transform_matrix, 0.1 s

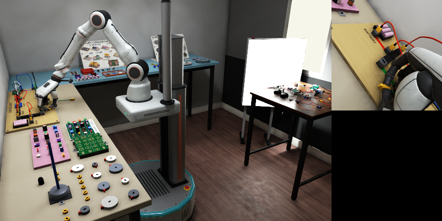R 584 -267 862, 7 -9 -99, 93 37 3, 0, tips 25 53 153, 30 77 156, 9 61 101, -14 57 90, -30 56 81. Base. Camera 621 1492 1516, -41 -82 -39, -89 45 -2
matrix: -0.363 0.929 0.071 0.584 0.926 0.368 -0.087 -0.267 -0.107 0.034 -0.994 0.862; gripper: 0.000; thumb: 0.025 0.053 0.153; index: 0.030 0.077 0.156; middle: 0.009 0.061 0.101; ring: -0.014 0.057 0.090; little: -0.030 0.056 0.081
base: 0.000 0.000 0.000

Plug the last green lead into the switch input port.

matrix: -0.363 0.929 0.071 0.584 0.926 0.368 -0.087 -0.267 -0.107 0.034 -0.994 0.871; gripper: 0.001; thumb: 0.026 0.068 0.146; index: 0.029 0.061 0.146; middle: 0.009 0.061 0.096; ring: -0.014 0.057 0.086; little: -0.029 0.057 0.077
